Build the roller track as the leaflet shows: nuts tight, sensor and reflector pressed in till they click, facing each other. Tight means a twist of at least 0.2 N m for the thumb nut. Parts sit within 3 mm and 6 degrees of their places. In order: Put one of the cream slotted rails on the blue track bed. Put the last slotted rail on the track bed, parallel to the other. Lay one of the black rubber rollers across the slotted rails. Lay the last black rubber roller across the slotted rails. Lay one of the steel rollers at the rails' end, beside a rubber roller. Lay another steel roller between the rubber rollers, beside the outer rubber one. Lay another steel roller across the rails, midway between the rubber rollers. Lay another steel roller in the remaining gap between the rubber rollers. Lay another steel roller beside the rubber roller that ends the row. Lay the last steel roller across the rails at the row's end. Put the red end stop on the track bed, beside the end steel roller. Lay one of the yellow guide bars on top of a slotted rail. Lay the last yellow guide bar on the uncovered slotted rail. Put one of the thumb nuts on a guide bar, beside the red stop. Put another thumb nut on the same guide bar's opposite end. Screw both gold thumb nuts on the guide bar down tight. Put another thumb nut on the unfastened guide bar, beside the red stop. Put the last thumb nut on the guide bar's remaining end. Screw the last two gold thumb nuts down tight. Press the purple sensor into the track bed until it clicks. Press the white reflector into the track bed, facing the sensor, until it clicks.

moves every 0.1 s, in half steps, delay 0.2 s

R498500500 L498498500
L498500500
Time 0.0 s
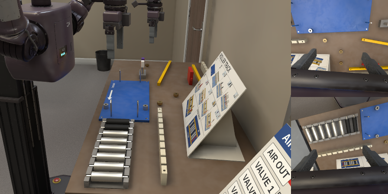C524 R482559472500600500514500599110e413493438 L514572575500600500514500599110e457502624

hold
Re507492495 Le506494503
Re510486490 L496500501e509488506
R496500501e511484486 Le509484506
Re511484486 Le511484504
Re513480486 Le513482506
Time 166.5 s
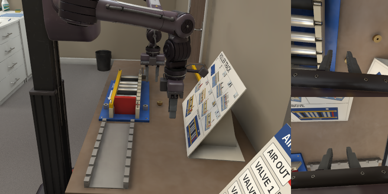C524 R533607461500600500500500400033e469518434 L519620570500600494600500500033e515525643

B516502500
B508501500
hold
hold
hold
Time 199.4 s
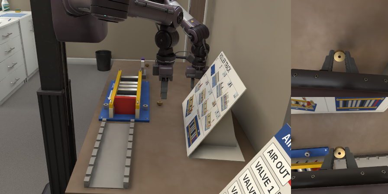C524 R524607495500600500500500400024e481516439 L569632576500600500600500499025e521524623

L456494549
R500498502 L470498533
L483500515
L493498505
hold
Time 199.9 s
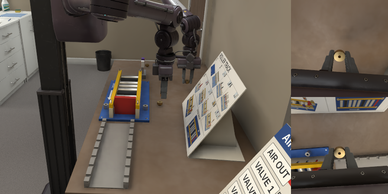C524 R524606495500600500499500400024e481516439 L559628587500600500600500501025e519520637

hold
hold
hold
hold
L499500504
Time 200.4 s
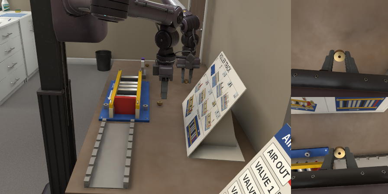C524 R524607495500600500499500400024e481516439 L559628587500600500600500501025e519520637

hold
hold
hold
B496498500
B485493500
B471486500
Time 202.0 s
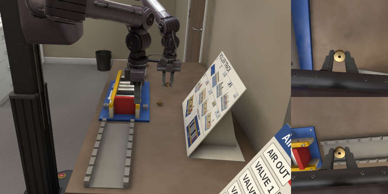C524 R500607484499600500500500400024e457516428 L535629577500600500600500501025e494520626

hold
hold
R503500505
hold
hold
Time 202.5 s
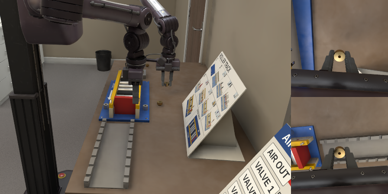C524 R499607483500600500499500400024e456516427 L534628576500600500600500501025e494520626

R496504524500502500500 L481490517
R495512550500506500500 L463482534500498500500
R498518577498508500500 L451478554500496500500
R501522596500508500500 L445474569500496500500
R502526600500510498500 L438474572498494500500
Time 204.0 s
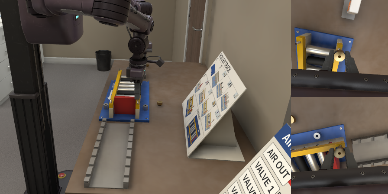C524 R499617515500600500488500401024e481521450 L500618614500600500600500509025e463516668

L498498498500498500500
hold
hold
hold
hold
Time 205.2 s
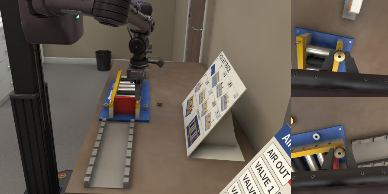C524 R500618515500600500488500401024e481521449 L501618613500600500599500510025e463516668

R496500499
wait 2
R498502498500502500500 L498502500
R498506498 L498508500
R498508498 L498510500
R498508500 L498508500
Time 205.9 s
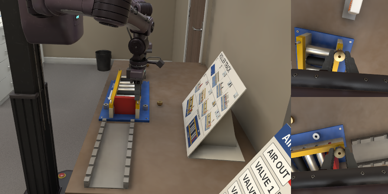C524 R499619514500600500487500401024e481522449 L501619613500600500599500510025e463516668

R496514499 L498512500
R496518497 L498516500
R498512498 L498512500
hold
R498500498500500498500
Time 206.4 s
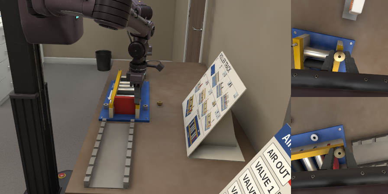C524 R499622515500600500487500401024e481524450 L501622613500600500599500510025e464517667

hold
hold
R498500498500540500500 L498500500500542500500
R498500498500582500500 L498502500500582500500e502512498
R498502498500596500500e498512498 L498502500500594500500
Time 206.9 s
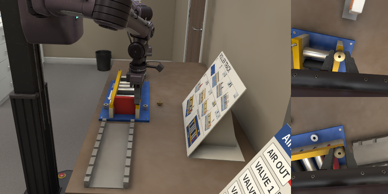C524 R499622515500600500484500401024e481524450 L501622613500600500600500506025e464517667

R498502498500596500500 L498502500500596500500e505504497
R498502498500594500500 L498502500500596500500
R498502498500596500500e500506500 L498502498500596500500
R498502498500596498500e502494502 L498502498500596500500e502504498
R496502497500596498500 L498502498500596500500
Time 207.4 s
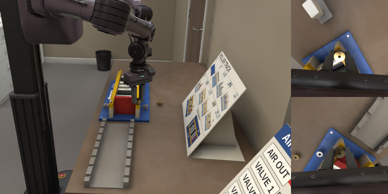C524 R499622515500600500413500452024e480527449 L500622613500600500567500426025e465518667

R496502497500596500500e498510498 L498502498500596500500
R496502497500588500500e504492503 L498502498500590500500
R496502497500554500500 L498502498500556500500
R496502497500518500500 L498502498500520500500
R496502497500504500500
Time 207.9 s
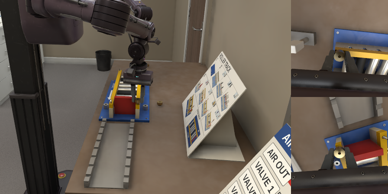C524 R499622515500600500406501534024e481526449 L500622614500600500488500401025e465517667

hold
hold
R496502497500498500510 L498502498500500500510
R496502497500498500508 L498502498500500500507
hold
hold
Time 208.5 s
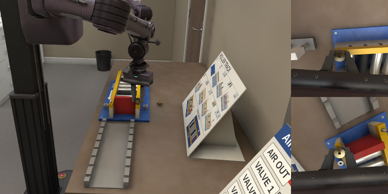C524 R499622515501600500407501538024e481526449 L500622614500600500484500401025e464517667

hold
hold
R496496499
R498492500
R498488500
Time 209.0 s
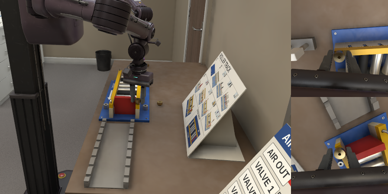C524 R499623514500600500407500537032e480526449 L501623613500600500484500401032e465518667

R498486500
R498486500500494502500 L498498498500492500500
R498492500500458502500e504486503 L498498498500454500500
R498496500500420500500e505480505 L498498500500416500500
R498498500500404500500 L498496500500398500500
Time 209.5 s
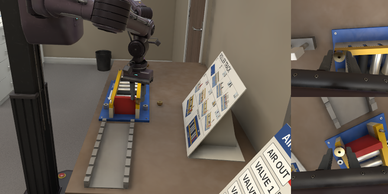C524 R499620514500600500405500531032e481524449 L501623613500600500491500400032e465518667

R498500500500400500500 L498498500500394500500
R498500498500400500500e505482507 L498498500500394498500
R498498498500400500500 L498498500500394498500
R498498500502400498500 L498498500500394500500
R496500499502400500500 L496500499500394502500
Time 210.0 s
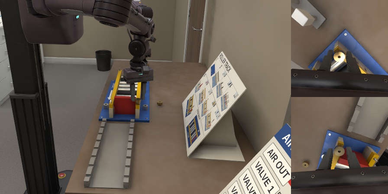C524 R500619514500600499418500443032e482519450 L501622613501600500577499437032e463521668

R498498498500402500500e504478509 L496500497502396500500e507506497
R498500498500402500500 L498498500502396500500
R498498500500400500500 L498498500500394500500
R498498500500400500500 L498500500500394500500e502508498
R498498500502400500500 L498498498500394500500
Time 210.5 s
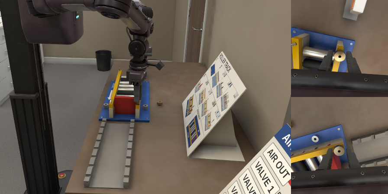C524 R499620514500600500498500400032e482515452 L501622613500600500595500532032e462524669

R498500498500402500500e504478511 L498498498500394498500
R498500500500402498500 L496498499500396500500
R498498500500400500500e503492507 L498498500500394500500e503504494
R496498499500400500500 L498500500500394500500
R498500498502400500500 L500498498500402500500
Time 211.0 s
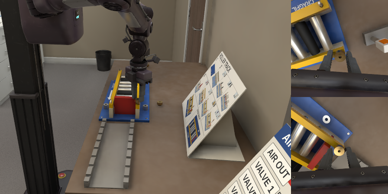C524 R499620515500600500581500441032e483510454 L500622613500600500523500597032e462525669

R498500498500400500500e500504498 L498498498500440500500
R498498498500402500500 L496498497500480500500
R496500497500402500500
R498498500500400500500
R498498500500400500500
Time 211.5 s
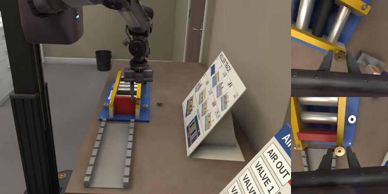C524 R499619514500600500595500532032e483509455 L501622613500600500466500594032e461527669

R498498500500408500500
R496500499500442500500 L498500500
hold
hold
R498498498500500500486 L498498498500500500468
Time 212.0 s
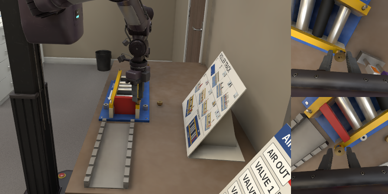C524 R499620514500600500549500587032e484505457 L501623613500600500467500594032e461527669

hold
L498498500
R498500500
hold
hold
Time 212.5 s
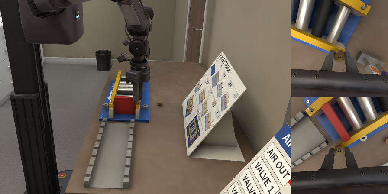C524 R499619515500600500549500587024e484505457 L501623614500600500467500594025e461527669

R496500497500508500492 L498498498500508498500
R496500497500546500500 L498498498500546498500
R496500497500588500500 L498498498500586500500e509488496
R498500498500606500500 L498498498500604500500
R498500498500608500500 L498498498500608500500
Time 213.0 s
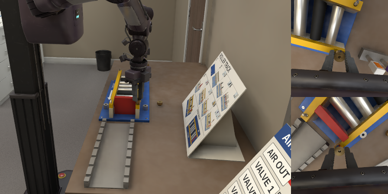C524 R499619515500600500576500565024e483508456 L501623614500600500501500600025e462525669

R498500498500608500500 L498498498500608500500
R498500498500606500500 L498498498500608500500
R498500498500608498500 L498498498500608500500e509488496
R498500498500608498500e496518489 L498498498500608500500
R498500498500608500500 L498498498500608500500
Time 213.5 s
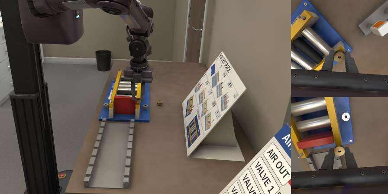C524 R499620515500600500595500468024e482515452 L501623614500600500586500551025e462524669

R498500498500608500500 L498498498500608500500
R498500498500610500500e499518496 L496498497500608500500e507488493
R498500498500608500500 L496498497500608500500
R498500498500608500500 L496498497500608502500
R498500498500608498500 L496498497500610502500
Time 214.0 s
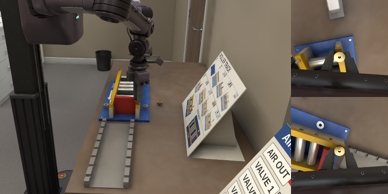C524 R499620515499600500521500402024e481520450 L501623614500600500588500452025e463521668

R498500498500608498500e496516497 L496498497500608500500e510490492
R498500498500608500500 L496498497500608500500
R498500498500608500500 L496498497500608500500
R498500498500608500500e503500505 L496498497500608500500
R498500498500608500500e505490505 L496498497500608500500e505498497
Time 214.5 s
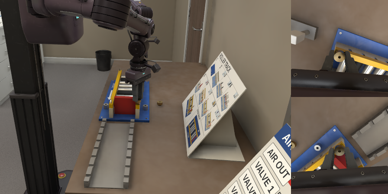C524 R499620515500600500427500432024e480525448 L501623614500600500504500400025e464519668

R496500497500608500500 L496498497500608500500
R498500498500608500500e502504502 L496498497500608502500
R498500498500608500500e505492507 L496498497500610500500e502506498
R498500498500608500500 L496498497500608500500
R498500498500608500500e501510504 L496498497500608500500
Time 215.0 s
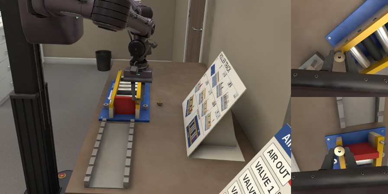C524 R499620515500600500404500528024e480523449 L501623614500600500416500446025e464518667

R498500498500608500500e505496507 L498498498500608500500
R498500498500608500500e503496505 L498498498500608502500
R498500498500608500500 L498498498500608500500
R498500498500602500500e498512498 L498498498500600500500
R498500498500564500500 L498498498500562500500
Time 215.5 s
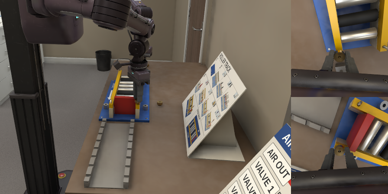C524 R499620515500600500475500597024e480525449 L501623613500600500411500545025e465516667

L498498498500522500500
hold
hold
R498500498500500500510 L498498498500500500510
R498500498500500500508 L498498498500500500507
hold
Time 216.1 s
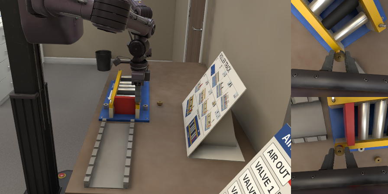C524 R499620515499600500503500600024e480525448 L501623614500600500427500568025e465515666

hold
hold
hold
R496498499500492498500 L496500499500492500500
R496498499500454498500 L496498499500454500500
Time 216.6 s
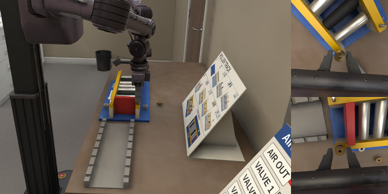C524 R500620514499600500503500600032e480525448 L501623613500600500427500568032e465515666

R498498500500414500500 L496498499502412500500
R498500500500396500500e508480510 L498498500502394500500
R498500500500392500500 L500498500500392500500
R498498500500392500500 L500498500500392498500
R496498499500392500500 L496498499500392498500e500508500
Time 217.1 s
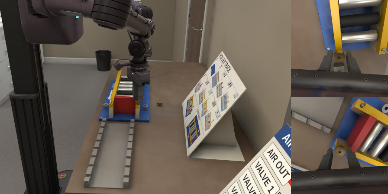C524 R500620514500600500434500575032e481522449 L501623613500600500400500499032e464518667

R498498500500392500500 L496498499500392500500
R498500498500392500500e505480507 L498500500500392500500
R498500498500392500500 L498500500500392500500
R498498500500392500500 L498498500500392498500
R498498500500392498500e504478511 L498498500500394498500e504506501
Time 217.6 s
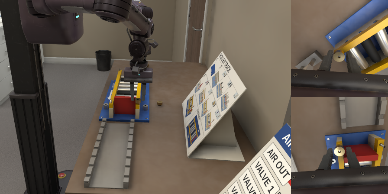C524 R499620514500600500402500481032e482517451 L500623613500600500450500413032e463521668

R498498498500392498500 L498498498500392500500
R498498498500392500500 L498498498500392500500
R496500499500392500500e504480511 L496500499500392500500
R498500500500392500500 L498498500500392500500
R498498500500392500500e501496504 L498498498502392500500e503504494
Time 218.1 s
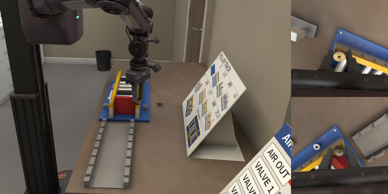C524 R499620514500600500466500406032e483512454 L501623613500600500549500413032e462524669

R498498500500392500500 L498498498502392500500
R498500498500392500500 L498498498500392500500
R498498498500392500500e500504498 L498500500500392500500
R496498499500392500500 L498500500500392500500
R496500497500392500500e500502500 L498498498500392498500e503504494
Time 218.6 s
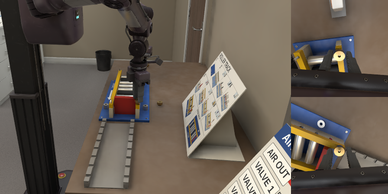C524 R500620515500600500564500423032e483510454 L501623613500600500600500498032e461526669

R498500498500392500500e502502502 L496498499502392500500
R498498498500392500500 L498498500500392500500
R498498500500392500500e500506498 L498498498500392500500
R498498500500392500500 L496498499500392500500
R498500498500394502500 L498498498500392500500
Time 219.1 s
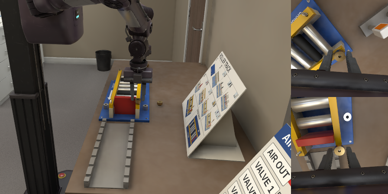C524 R499620515500600500599500516032e483510454 L501623613500600500553500585032e461528669

R498500500500392500500 L498500500500392500500e502504498
R498500500500400500500 L498500500500400500500
R496498497500438500500 L498498500500438500500
hold
hold
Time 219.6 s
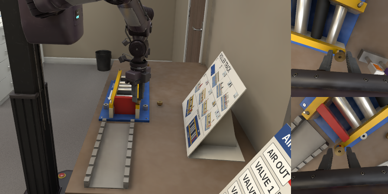C524 R499620515500600500550500586032e484506457 L501623614500600500467500595032e460529670

R498500500500500500486 L496498497500500498468
hold
R498498500
R498498498
hold
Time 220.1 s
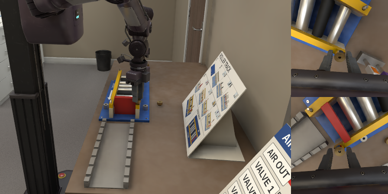C524 R499620515500600500549500587032e484506457 L500623613500600500466500594031e460529670

hold
hold
hold
R498500498500508500500 L498498498500508500500
R498500498500546500492 L498498498500546500500
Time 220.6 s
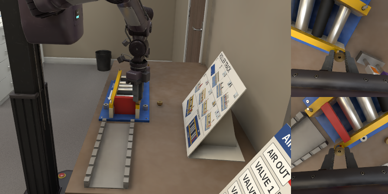C524 R499620515500600500549500587024e484506457 L500623614500600500466500594025e460529670

R498500498500586500500 L498498498500588500500
R498500498500604500500e498520489 L498498498500604500500e507492493
R498500498500608500500 L498498498500608500500
R498500498500610500500 L498498498500610500500
R498500498500608500500 L499498496500608500500
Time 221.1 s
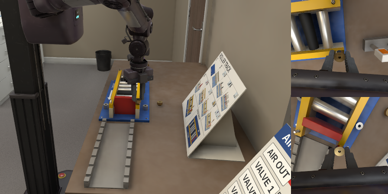C524 R499620515500600500596500529024e483511454 L500623614500600500541500591025e460528670

R498500498500608500500e497520493 L499498496500608500500e510490492
R498500498500608500500 L499498496500608500500
R498500498500608500500 L499498496500608500500
R498500498500608498500e499516496 L499498496500608500500
R496500497500608498500 L497498495500608500500
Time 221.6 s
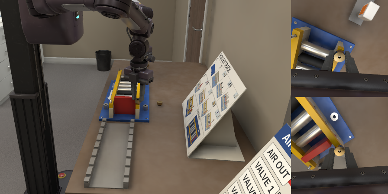C524 R499620515500600500574500433024e482517451 L501623614500600500599500512025e461526669

R496500497500608500500 L497498495500608500500
R496500497500608500500 L497498495500608500500e509492494
R496500497500608500500 L497498495500608500500
R496500497500608500500e502512500 L497498495500610500500
R496500497500608500500 L497498495500610500500
